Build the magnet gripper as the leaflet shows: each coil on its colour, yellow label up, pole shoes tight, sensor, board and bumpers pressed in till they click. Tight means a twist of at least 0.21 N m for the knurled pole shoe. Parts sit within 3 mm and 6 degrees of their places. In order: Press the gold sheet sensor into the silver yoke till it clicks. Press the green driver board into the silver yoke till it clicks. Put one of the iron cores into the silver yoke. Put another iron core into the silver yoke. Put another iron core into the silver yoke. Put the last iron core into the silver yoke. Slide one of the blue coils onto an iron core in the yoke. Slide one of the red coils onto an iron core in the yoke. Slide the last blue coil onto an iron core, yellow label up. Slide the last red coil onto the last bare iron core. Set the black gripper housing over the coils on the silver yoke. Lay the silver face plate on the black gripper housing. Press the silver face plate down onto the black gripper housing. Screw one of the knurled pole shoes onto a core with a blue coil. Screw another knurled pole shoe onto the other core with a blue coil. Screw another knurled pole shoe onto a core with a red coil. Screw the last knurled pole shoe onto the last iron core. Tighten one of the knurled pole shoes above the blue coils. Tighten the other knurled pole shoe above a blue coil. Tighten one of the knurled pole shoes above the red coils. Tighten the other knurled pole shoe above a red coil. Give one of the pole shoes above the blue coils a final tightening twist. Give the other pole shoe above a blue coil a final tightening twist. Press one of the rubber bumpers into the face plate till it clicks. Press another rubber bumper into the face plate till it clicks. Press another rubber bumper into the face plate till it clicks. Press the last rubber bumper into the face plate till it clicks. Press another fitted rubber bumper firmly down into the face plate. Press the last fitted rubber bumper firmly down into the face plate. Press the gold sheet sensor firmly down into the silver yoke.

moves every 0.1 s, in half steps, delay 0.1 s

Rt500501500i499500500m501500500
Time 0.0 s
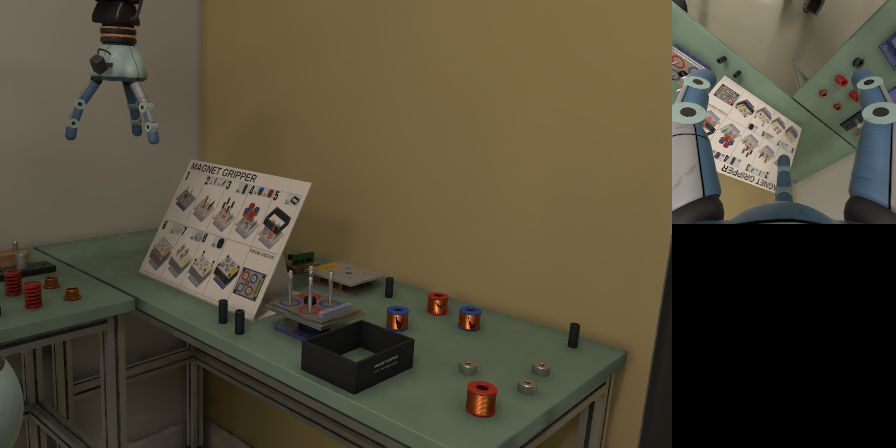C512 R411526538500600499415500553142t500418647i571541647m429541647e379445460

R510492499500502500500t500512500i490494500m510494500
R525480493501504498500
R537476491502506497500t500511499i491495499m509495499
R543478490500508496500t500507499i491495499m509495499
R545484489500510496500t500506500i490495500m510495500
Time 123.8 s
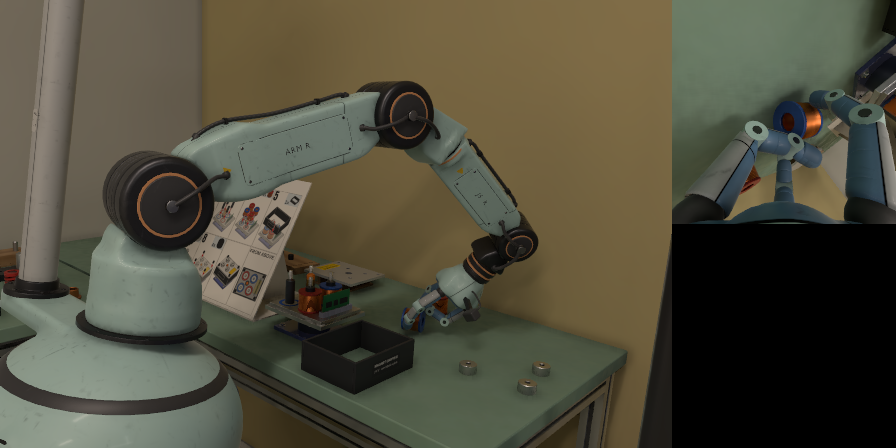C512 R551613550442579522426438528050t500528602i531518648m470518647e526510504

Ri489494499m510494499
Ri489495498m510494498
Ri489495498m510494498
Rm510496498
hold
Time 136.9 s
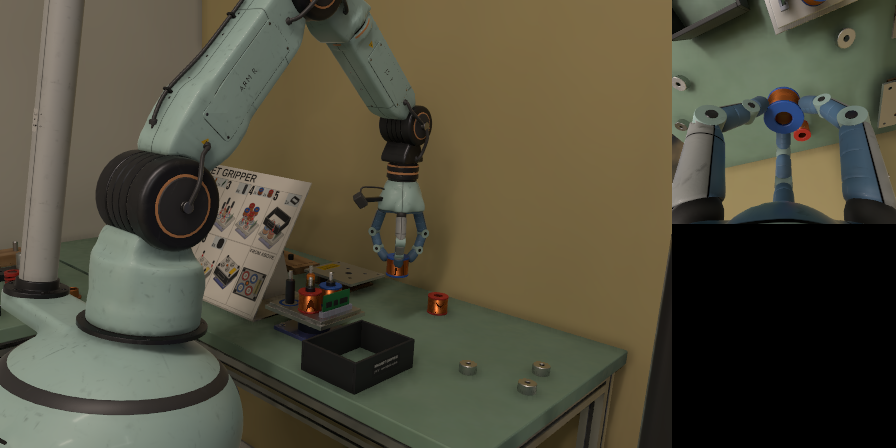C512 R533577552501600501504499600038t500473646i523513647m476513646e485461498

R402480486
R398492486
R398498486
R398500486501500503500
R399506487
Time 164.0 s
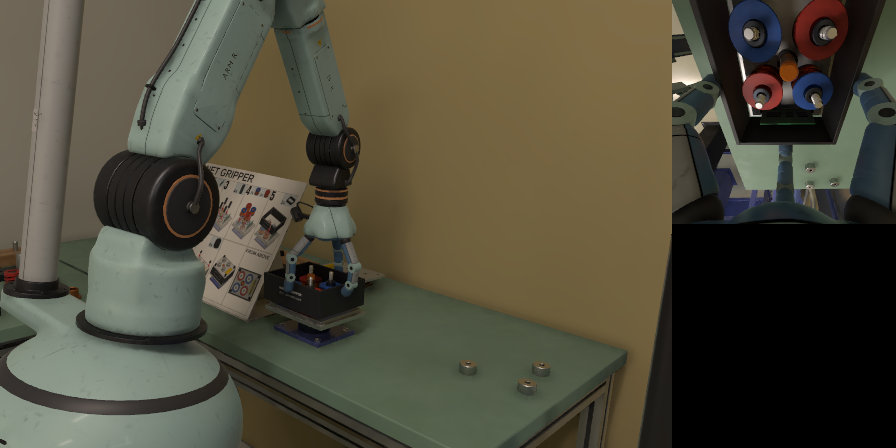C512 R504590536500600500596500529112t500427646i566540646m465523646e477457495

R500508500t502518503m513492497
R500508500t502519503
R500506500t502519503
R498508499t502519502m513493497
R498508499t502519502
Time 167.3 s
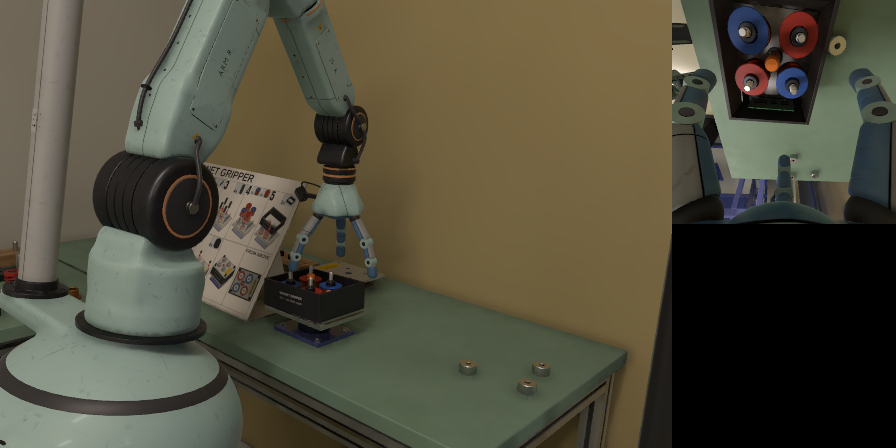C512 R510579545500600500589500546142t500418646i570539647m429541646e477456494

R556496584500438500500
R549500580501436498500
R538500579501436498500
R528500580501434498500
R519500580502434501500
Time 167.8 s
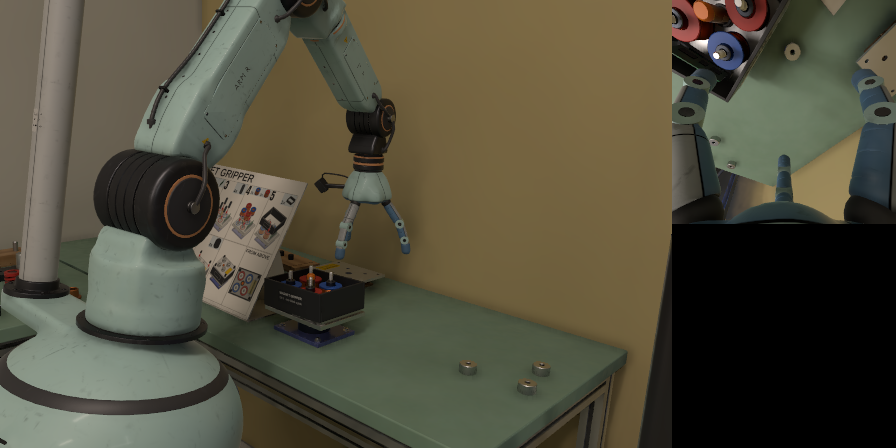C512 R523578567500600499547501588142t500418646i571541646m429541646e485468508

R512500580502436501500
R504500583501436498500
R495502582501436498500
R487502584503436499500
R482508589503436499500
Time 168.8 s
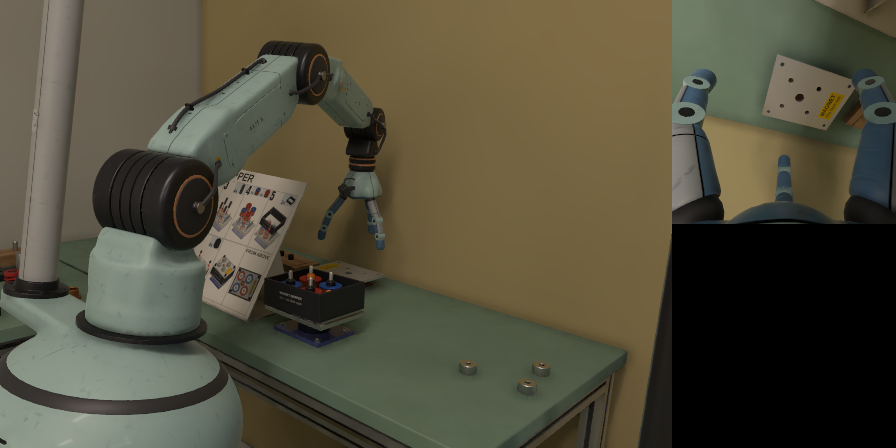C512 R519588611499600499436500577142t500418646i571541646m429541646e487503536

R499554511501482498500
R501524503503494499500
hold
R501500498
R500502500500500500500
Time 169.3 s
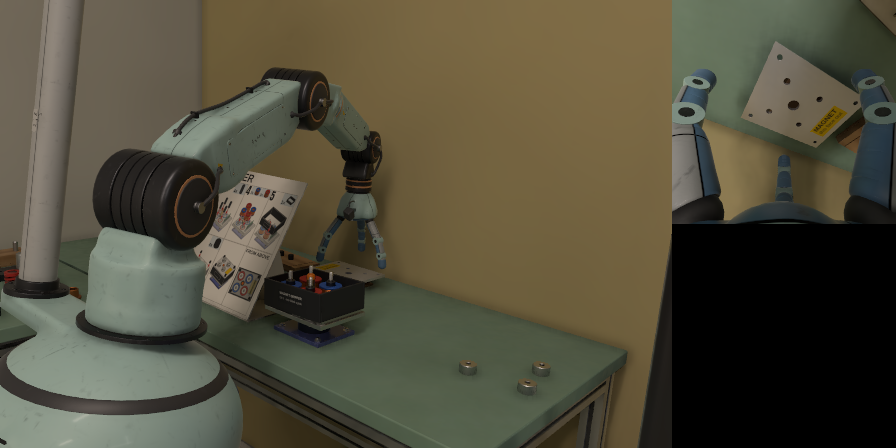C512 R519597614499600500427499569142t500418646i571541646m429541646e487507538

hold
hold
R504506500
R511514501501498498500
R508524502
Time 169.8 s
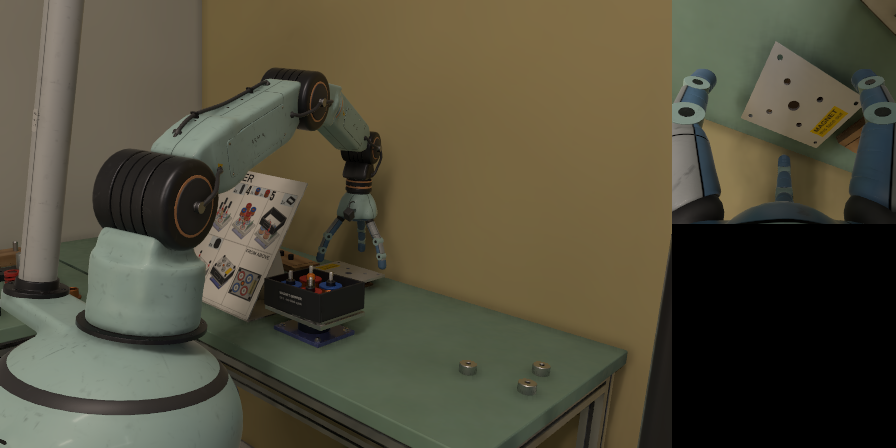C512 R519598614499600500427499568142t500418646i571541646m429541646e487508538

R502530501
R500532500
R500530500
R500524500
R500522500
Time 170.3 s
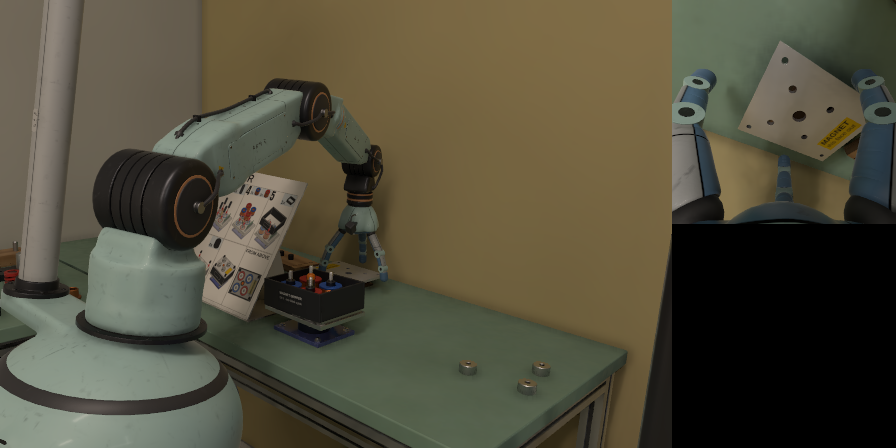C512 R520605614500600500426500568142t500418646i571541646m429541646e488512539

R500518500
R500512500
hold
R500502500
hold
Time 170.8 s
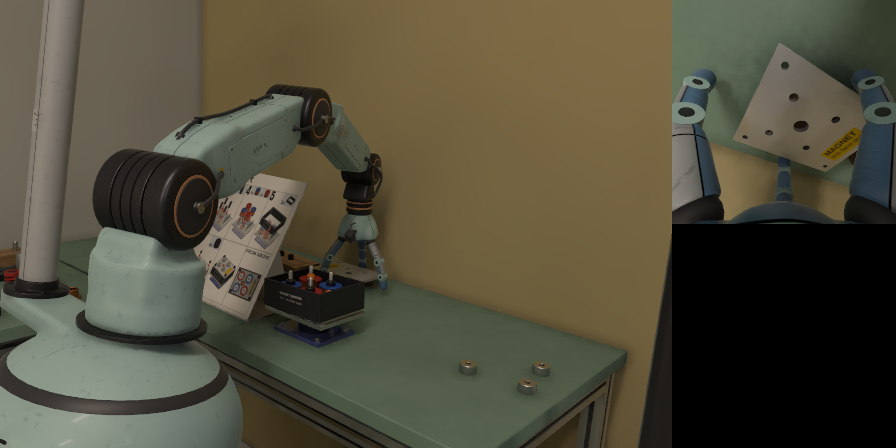C512 R520609614500600500427500568142t500421647i568539647m432540647e488514540

hold
Rt500505500i495497500m505497500
hold
Rt500505500i495498500m504497500
Rt500504500i499500500m499500500
Ri500501500
Rt500503500
Rt500503500
hold
Rt500502500
hold
Rt500501500
Rt500501500
Rt500499500i496497501m504498501
Rt500503501i489494503m511494503
Rt500509502i482490504m518490504
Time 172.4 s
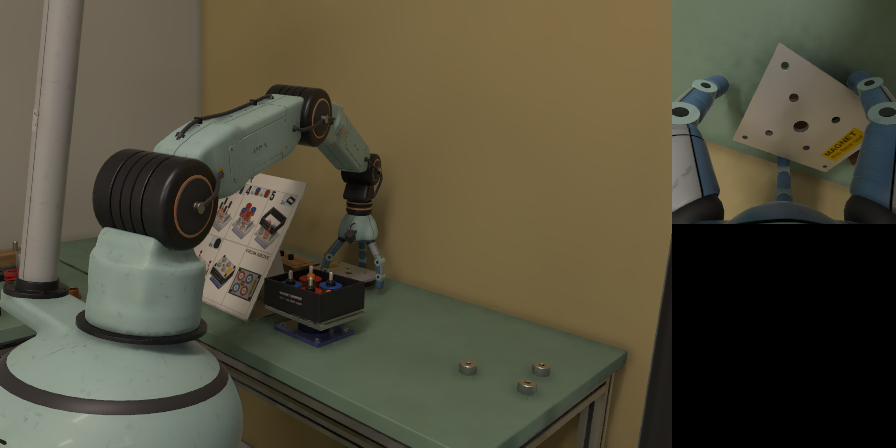C512 R520609614500600500426500568134t500430647i566538646m432539647e488514540

Rt500512502i479488504m520489504
Rm520491504
hold
Rt500502500
hold
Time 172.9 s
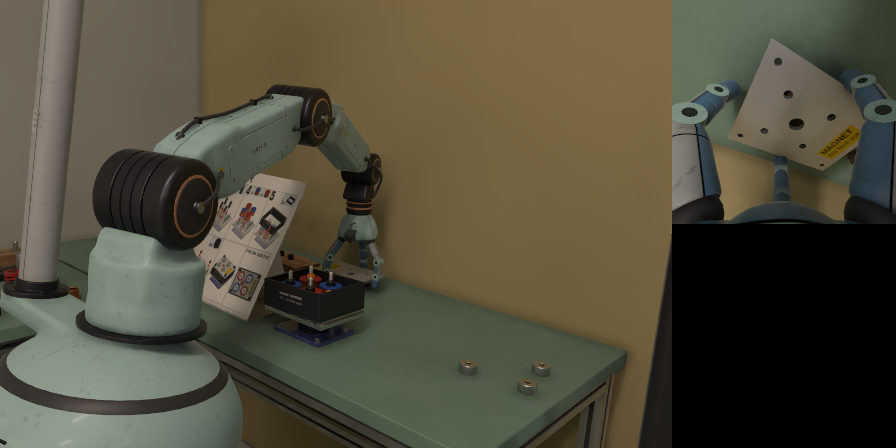C512 R520609614500600500427500568120t500442649i565531648m434532648e488514540

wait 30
R500498500
R500480500
R500460500498504499500
R500436500500516500500
R501422498500532500500
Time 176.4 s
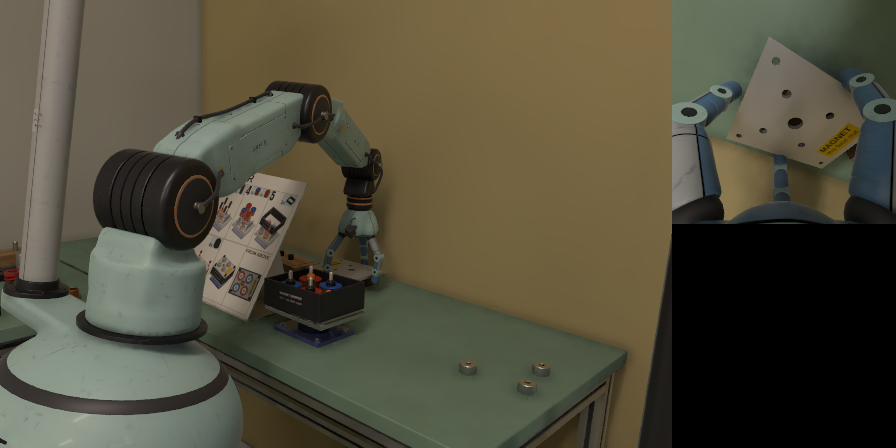C512 R520604614500600500428500570118t500442649i565530648m434531648e488510539

R502408497500548500500
R502406492501558503500
R505412480501562503500
R511424465499564502500
R515440453499564502500
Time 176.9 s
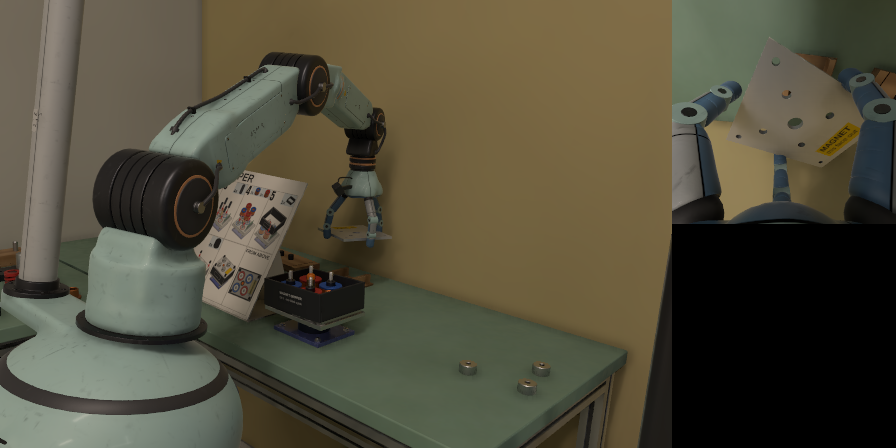C512 R521580611500600500471500596118t500442649i565530648m434531648e487496532

R519454446499564502500
R521468438500564500500m519496503
R521480434500564500500
R519490435499562502500
R518494436499564502500
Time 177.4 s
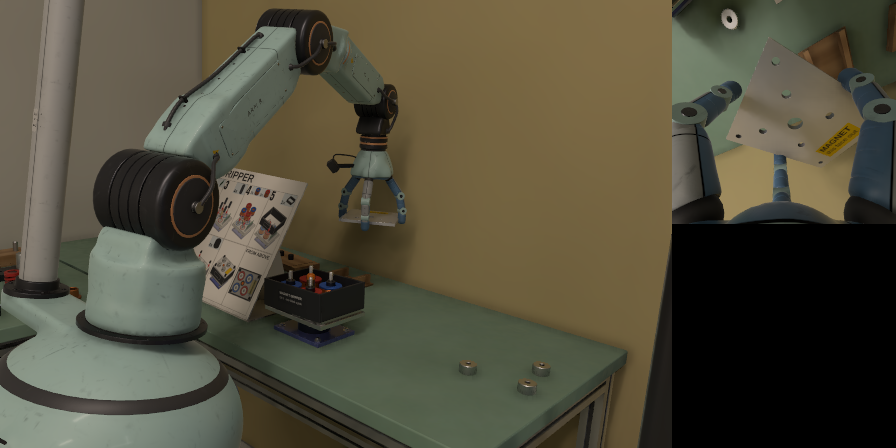C512 R527571595500600500532500595118t500442649i565530648m434531648e488480521

R513496436500564500500
R508498433500564500500
R501498434500564500500
R491498435500564500500
R480498438500564500500
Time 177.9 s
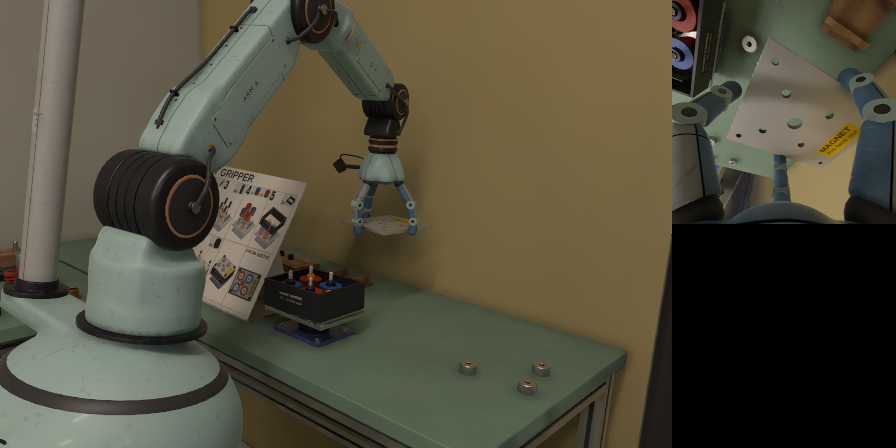C512 R529571577500600500581500559118t500442649i565530648m434531648e486469510

R470498439499566502500
R458498444499566502500
R451498452500564500500
R441498458500564500500
R435498461500564500500
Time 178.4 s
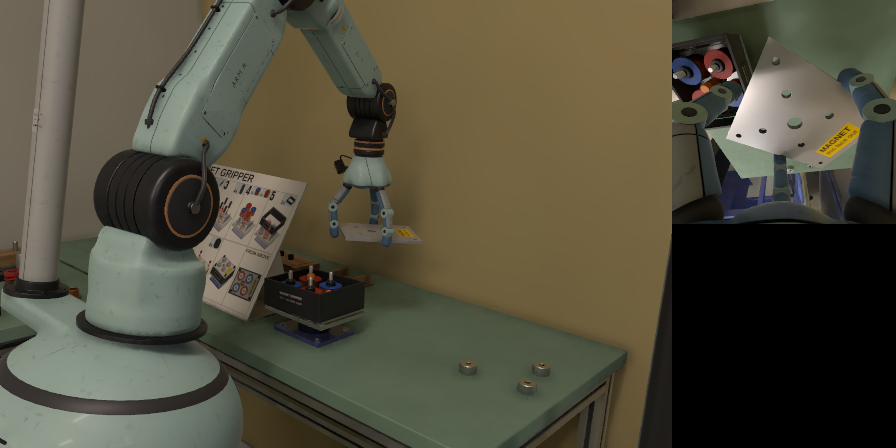C512 R518571562500600500600500501118t500442649i565530648m434531648e479459499

R429502460500564500500
R424510459499562502500
R423526461499560502500
R432540466499554502500
R454548476500540500500
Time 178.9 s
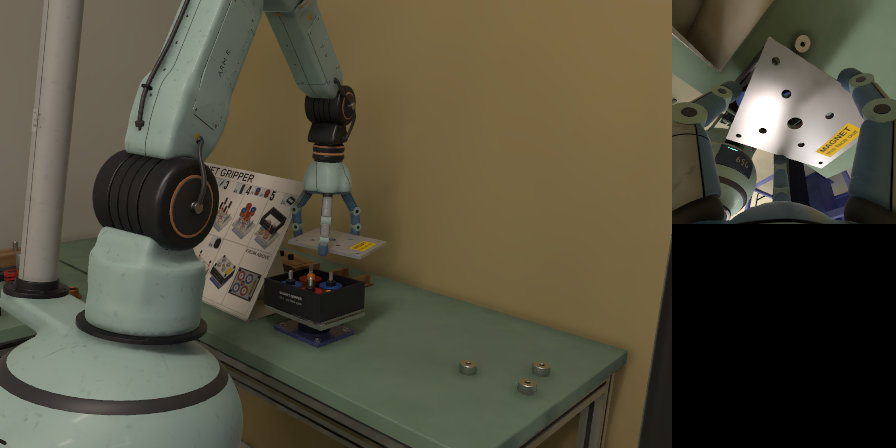C512 R500574552500600500587500450118t500442649i565530648m434531648e472454493

R476546489500526500500
R491528495
R498508499
R500500500500500500500
R500498500
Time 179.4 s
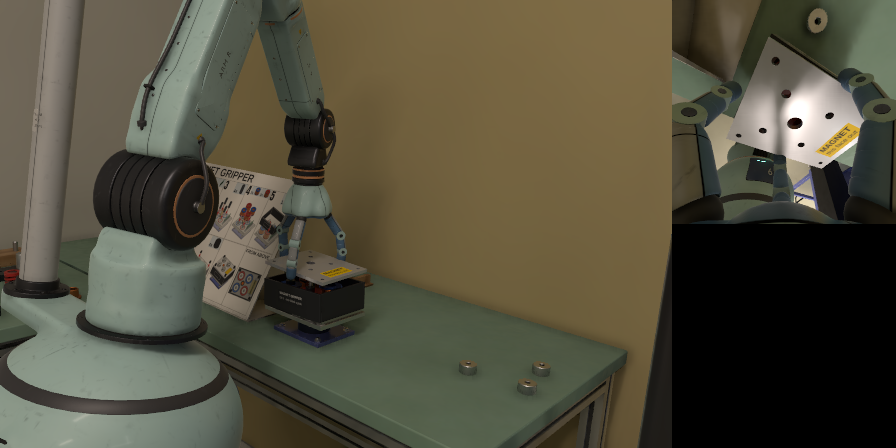C512 R493583548500600500574500432118t500442649i565530648m434531648e471455495

hold
R500500500498500499500
R500504500494502499500
R500506500494502499500
R500508500
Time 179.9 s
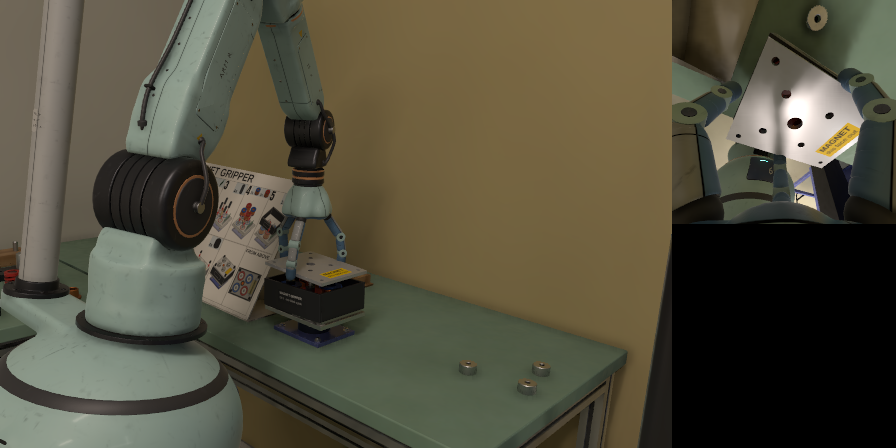C512 R493584548500600497573498432118t500442649i565530648m434531648e472456497

R500508500
R501508498
R501508498
R500510500
R498510499
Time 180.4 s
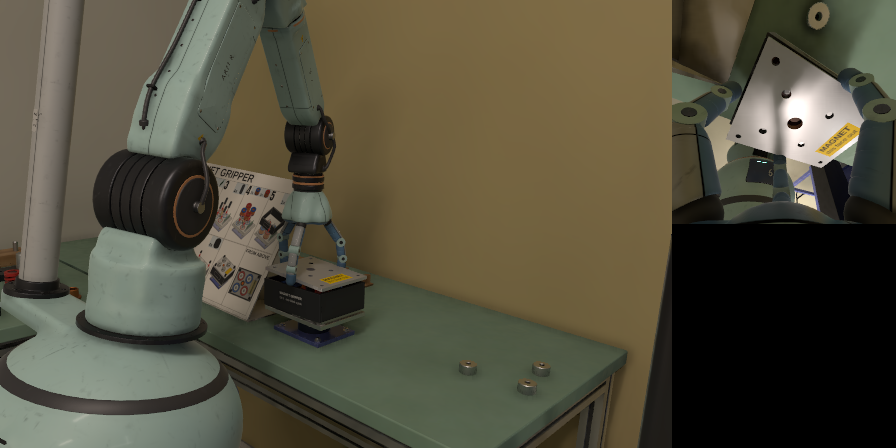C512 R494587548500600497573498432118t500442649i565530648m434531648e473457499

R498508499
R500508500
R500510500
R500510500
R498510499
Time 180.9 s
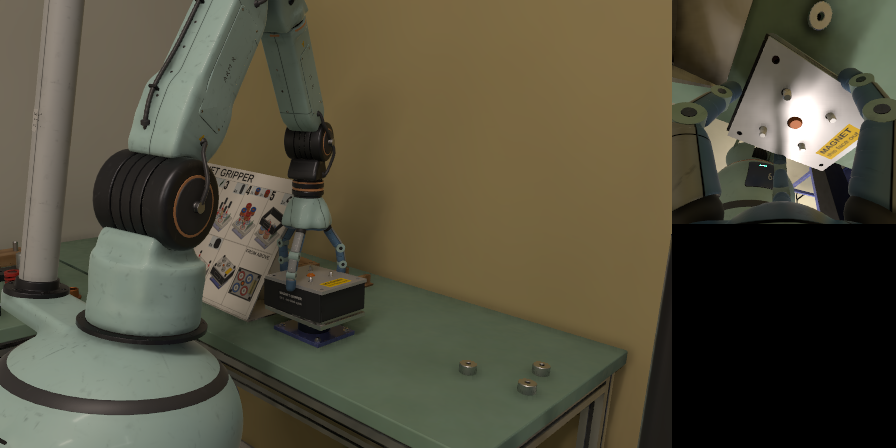C512 R494590548501600497573498432118t500442649i565530648m434531648e473458500

R498510499
hold
hold
hold
Ri497498502m503498502
hold
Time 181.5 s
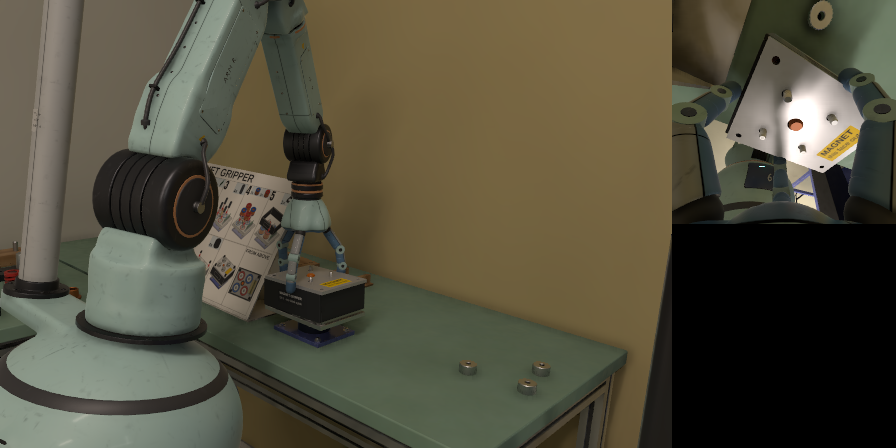C512 R494590548501600497573497432119t500442649i565530648m434531648e473458501

hold
Ri496499502m504499502
Ri495501502m504500502
Ri495502502m505501502
Ri494503502
Rm504502501
Ri495503502m503502501
hold
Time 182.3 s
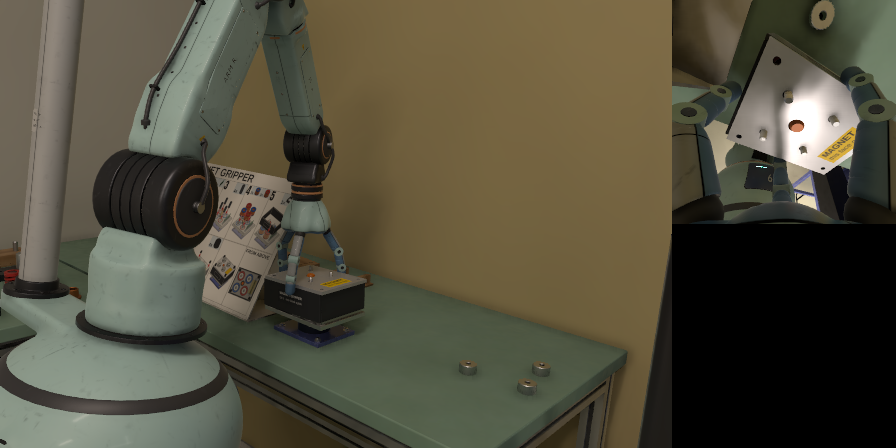C512 R493591548501600497573498432123t500442649i568533649m433533649e474459501

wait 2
R501492498
R501482498
R505466496
R507456492
R506470494i510499496m494500498
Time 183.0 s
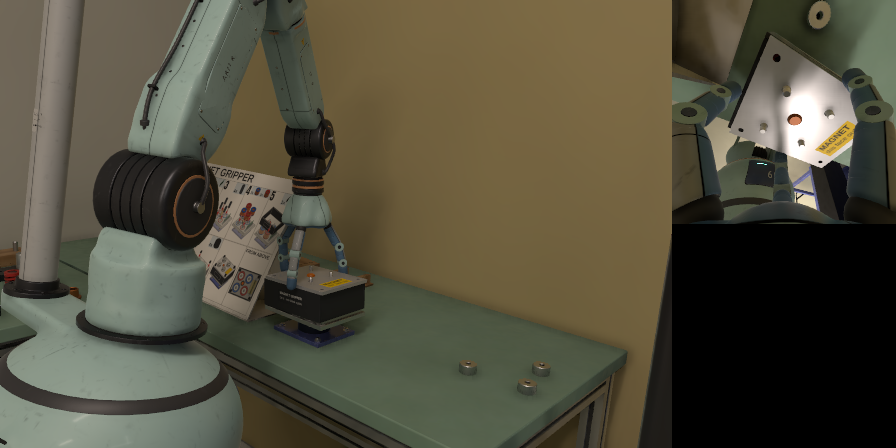C512 R494587548501600497573498432122t500442649i566534650m434533649e473457498

R503490499i510502496m493503497
Ri507505497m493506497
Ri501506499m497507498
Ri499505500m499505499
Rt500494500i496501500m504501500
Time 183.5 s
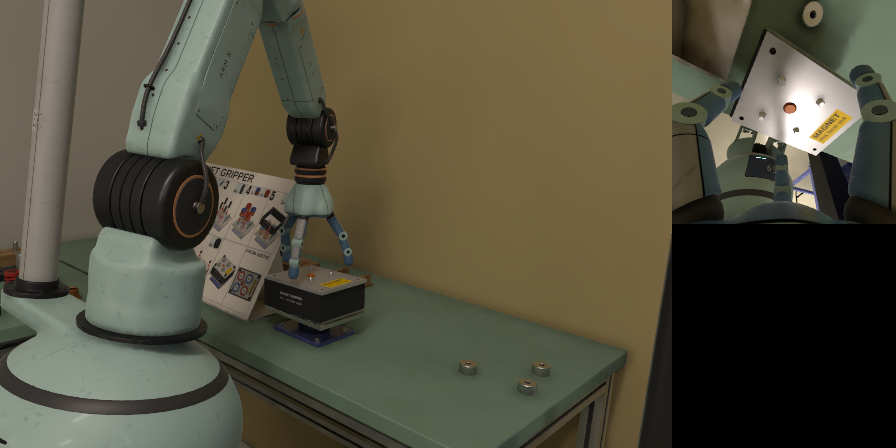C512 R495583547501600497573498432131t500442649i572539647m428539647e472455495

Rt500478499i499502500m501501500
hold
Rt500483497
hold
Rt500497499
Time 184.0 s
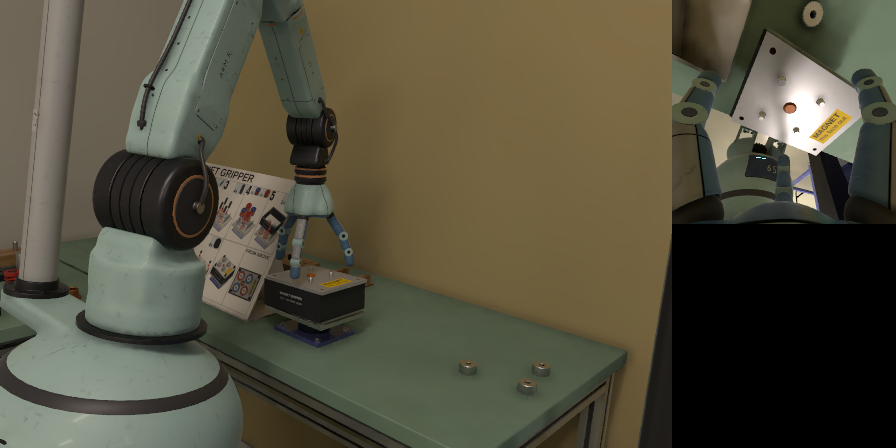C512 R495583547501600497573498432142t500420647i571541647m429540647e472455495

hold
R507504492502500501500
R517508482504500500500
R516514484504500500500
R507522492
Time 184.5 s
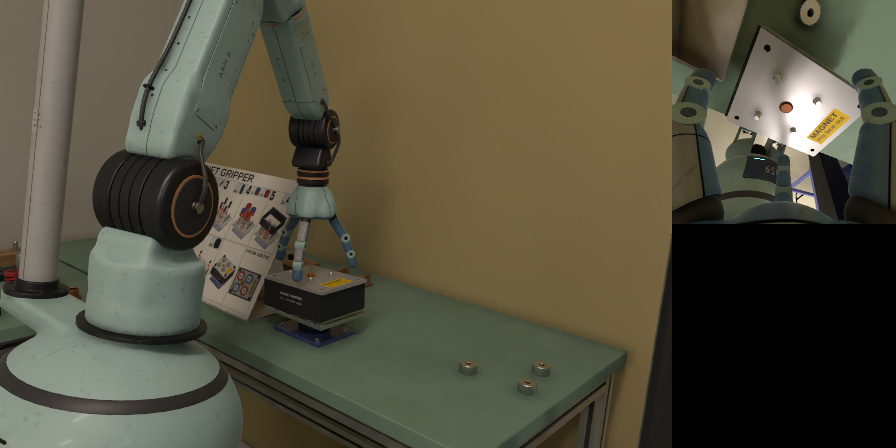C512 R496584545500600499573499432142t500418647i571541647m429540647e472455494

R501520498
hold
hold
hold
R500504500
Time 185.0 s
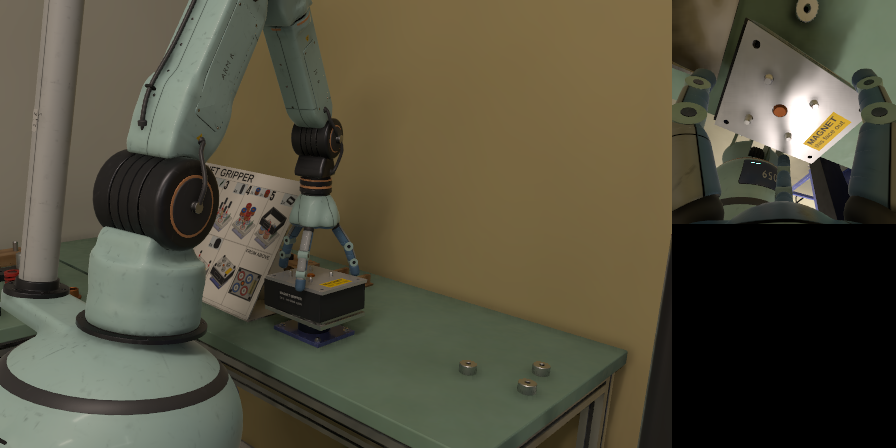C512 R497587544500600500573500432142t500418647i571541647m429540647e474456496

R500508500502498501500
R500510500
R500512500
R500512500
R500510500
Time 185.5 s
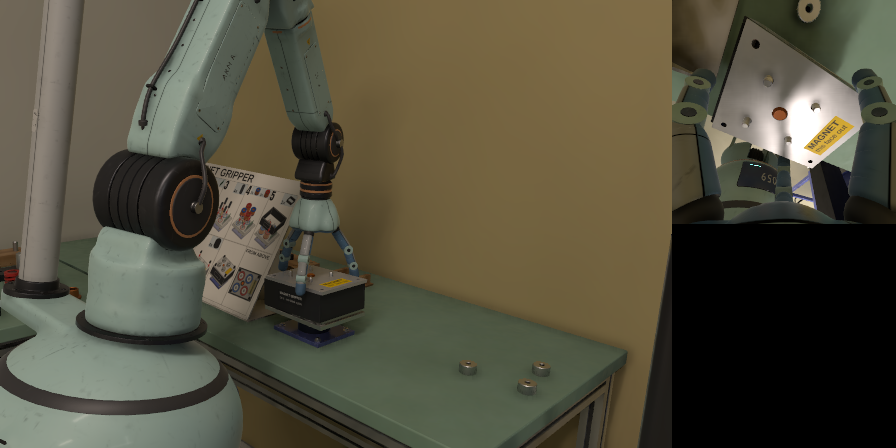C512 R497590544500600500574501432142t500418647i571541647m429540647e475457498

R500510500
R500512500
R500512500
R500510500
R501506498
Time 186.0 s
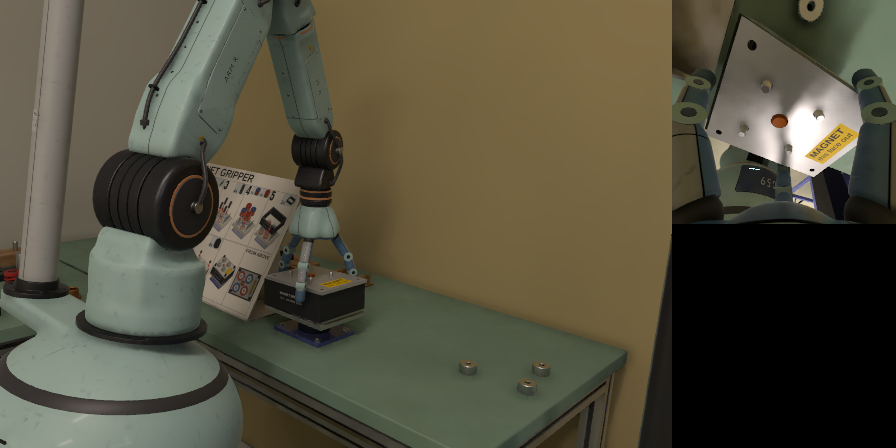C512 R497592544500600500574501432142t500418647i571541647m429541647e476458499

R502502497
R505500496m500501500
R505500496i498500500
R505500496
R505500496i498500500
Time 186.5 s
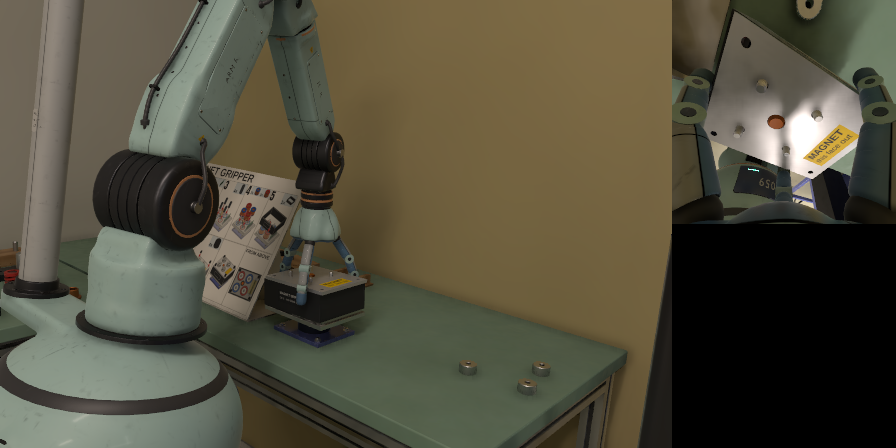C512 R498593543500600500574501432142t500416646i572541646m428541647e476458499

R505500496t500503500
R505500496t500504501m501500500
R505500496
R504500498
hold
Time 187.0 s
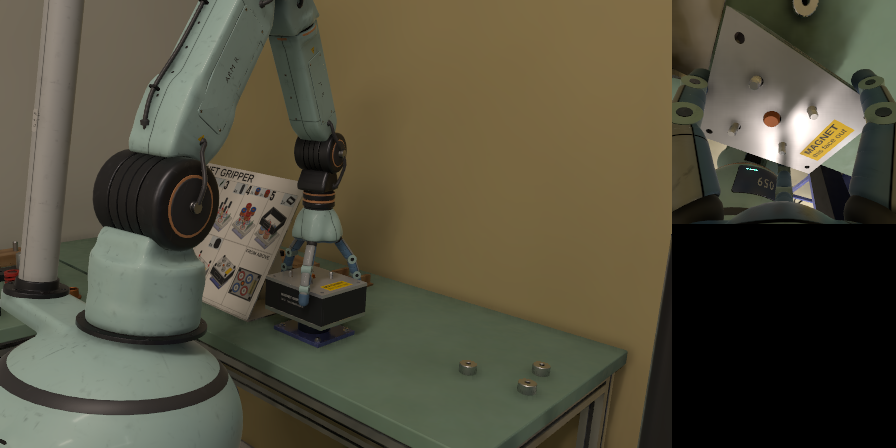C512 R499593543500600500574501432142t500417646i571541646m429541647e476458499

Rt500504502i501500500
hold
Rt500505502
hold
R499498502t500506502
R494494506i499500500
R493482508t500505502
R495470504t500503502
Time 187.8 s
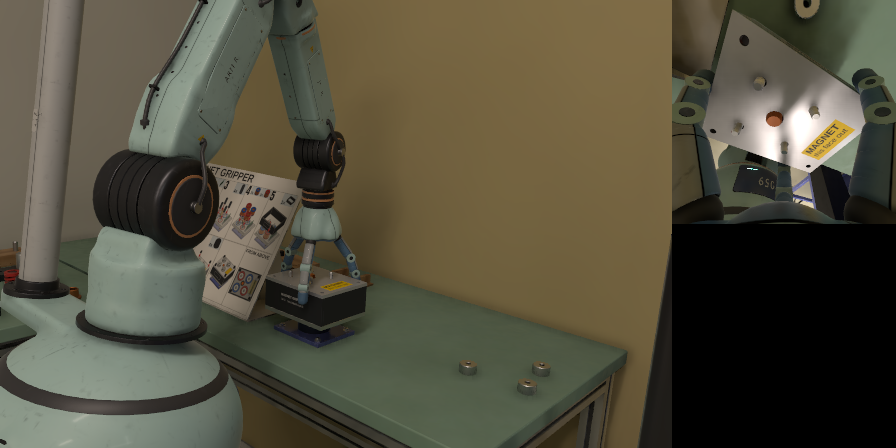C512 R498591544500600500574500432142t500421647i571541646m429541647e475458498

R501458498t500499500
R506448494t500497499
R506462494
R502484497t500498499
hold
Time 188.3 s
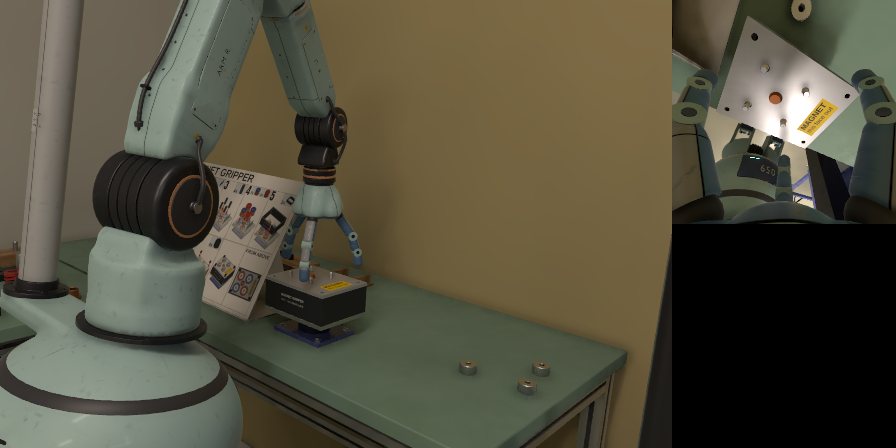C512 R498582543500600501574501432142t500419647i571541646m429541647e472454491

hold
R521494496t500508500i492495500m507495500
R542486491t500512500i489494500m510494500
R553490491t500511500i490494500m510494500
R556500490t500508500i490494500m509495500
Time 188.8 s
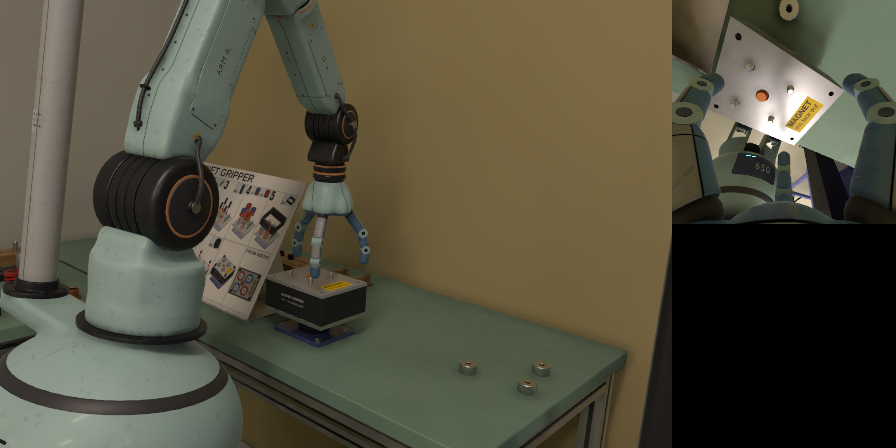C512 R504580542499600501574501432128t500428647i562536647m437536647e473454491

R557506489t500506500i490494500m510494500
R557506489t500505500i490494500m510494500
R557508489499500497500t500505500i490494500m510495500
R557508489t500507500i490494500m510494500
R557508489t500508500i490494500m510494500
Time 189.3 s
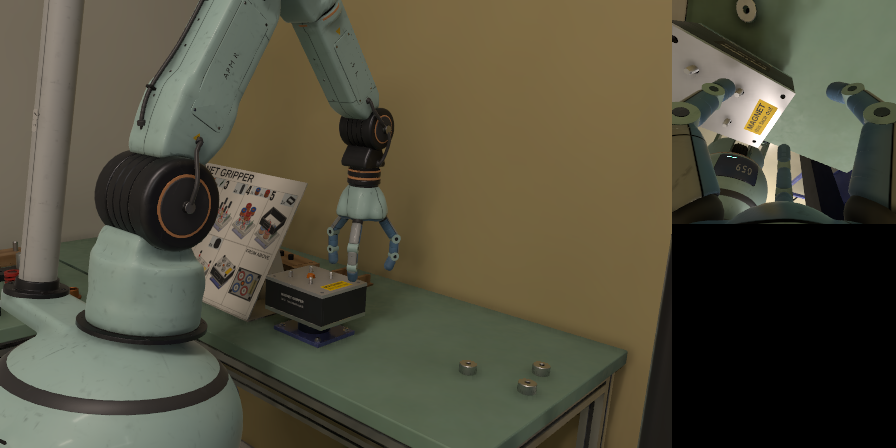C512 R522582539500600500574500432098t500438647i547527647m452528647e481457493

R555510488t500509500i490494500m510494500
R555510488t500509500i490494500m510494500
R558508487t500509500i490494500m510494500
R556510486t500508500i489494500m511494500
R555510485t500511500i490495500m511494500
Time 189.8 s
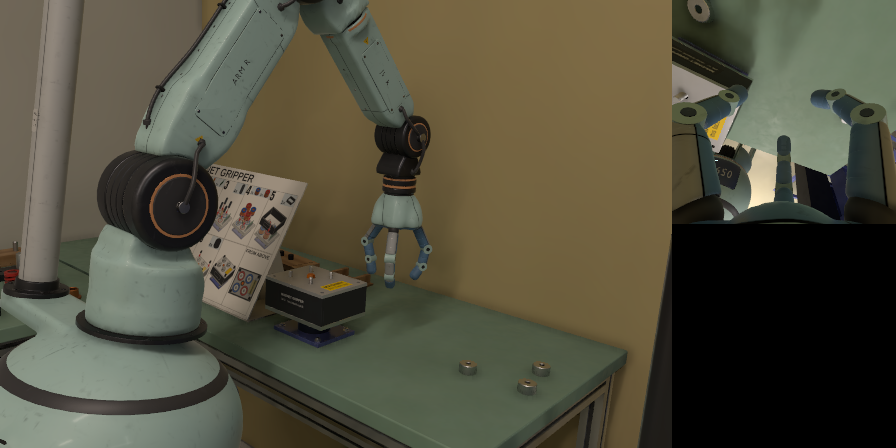C512 R535584535500600501574501432069t500451647i534519647m465520647e488461494

R555510483t500512500i495498500m505497500
R554508482t500513500i497498500m504497500
R554508482t500506499m502499499
R554508482t500504498i493496498m508496498
R555510480498500499500t500505500i499499500m501500500
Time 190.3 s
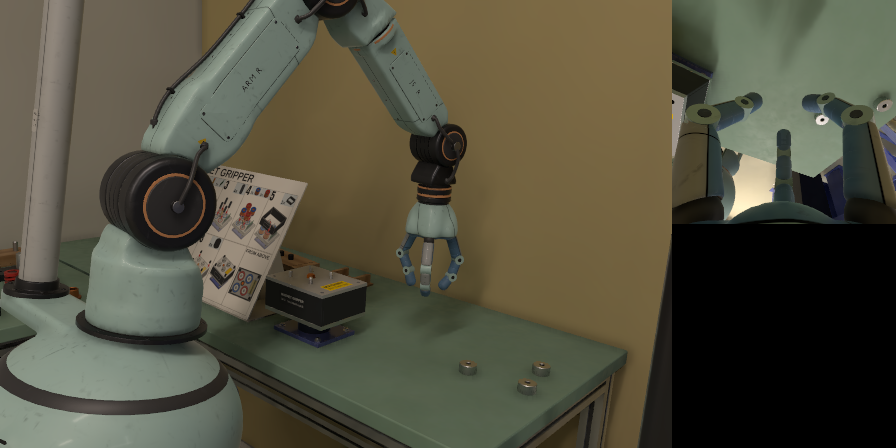C512 R552587531500600501574501432046t500466646i525515646m475515646e498467494

R554510478t500506499i495497498m505497498
R552510477t500510498i491495497m509495497
R552510477t500501501i502501501m498501501
R552508477t500499501
R552508477m493504502
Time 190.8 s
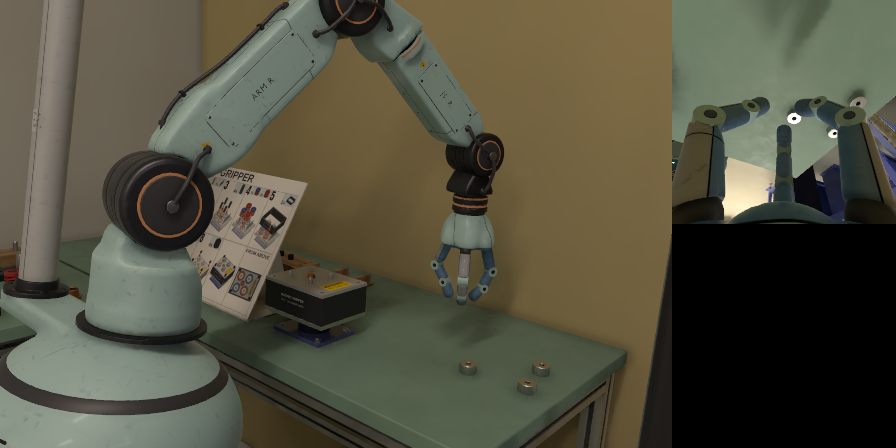C512 R567589524500600500574500432037t500472646i522513646m478513646e506473493

R551510474
R551510474
R550508476
R549510475
R550510473498498499500
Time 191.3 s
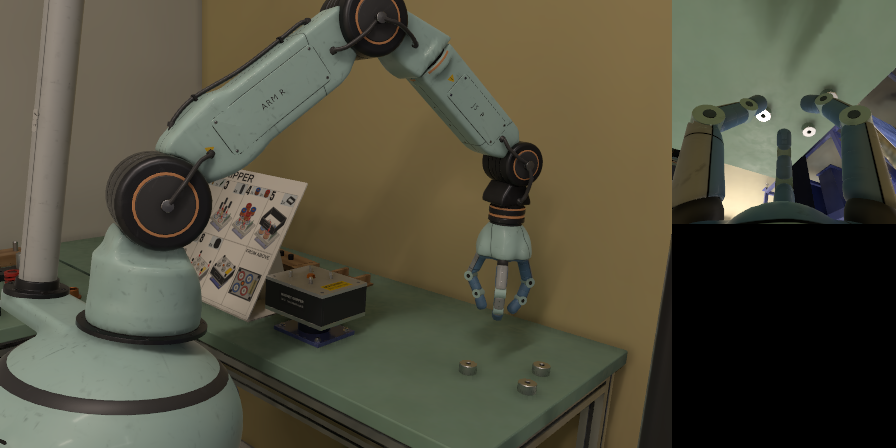C512 R581592518500600500574500432042t500471647i525514647m475515646e515479491

R552512472
R550514473
R549516475501500498500
R545522477
R537526479
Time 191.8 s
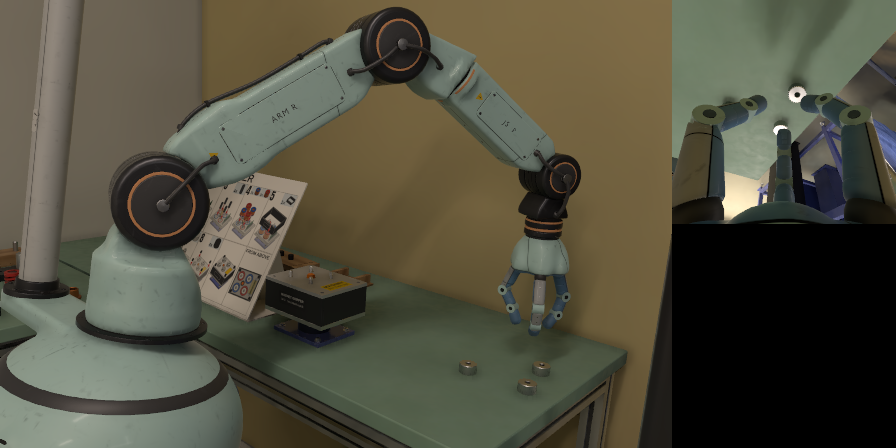C512 R594596510500600500574500433042t500471647i525514647m475515646e523489488

R520518488
R506506497
hold
hold
R500514500
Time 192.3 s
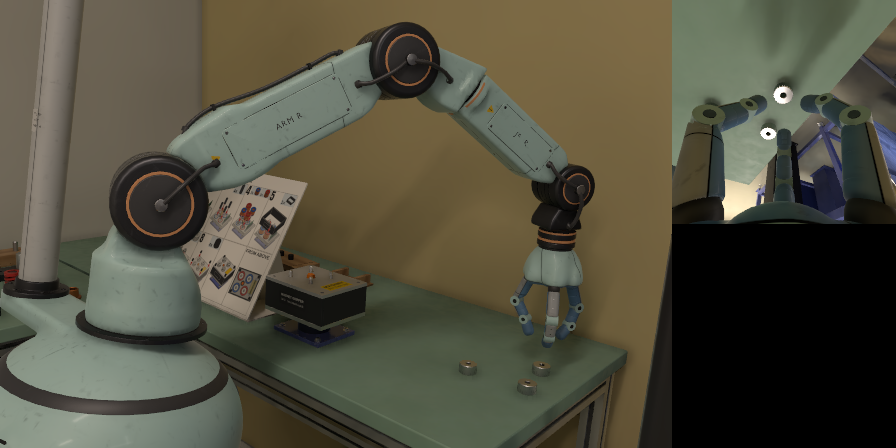C512 R597599509500600500574500433042t500471647i525514647m475515646e525491487

R498532499
R497548501
R499556502
R502548501
R500534500
